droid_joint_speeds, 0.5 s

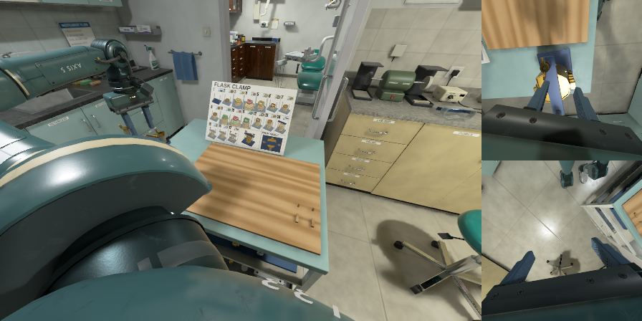R joints -20 138 36 111 -46 80 -139, 384 -244 326, 0 0 -100, 0 100 0, 110. L joints 69 126 -68 95 -78 94 -105, 148 651 234, 0 0 -100, -97 -24 0, 48. Torso joints 438. Base. Head 50 40. Camera 83 65 515, 49 59 -65, 77 -64 0

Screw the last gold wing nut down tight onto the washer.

[0.00, 0.00, 0.00, 0.01, 0.00, -0.01, 0.00, 0.00, -0.09, -0.03, 0.04, 0.02, 0.04, -0.05, 1.67, 0.57, 0.003, 0.000, 0.000, 0.000, 0.00, 0.00]
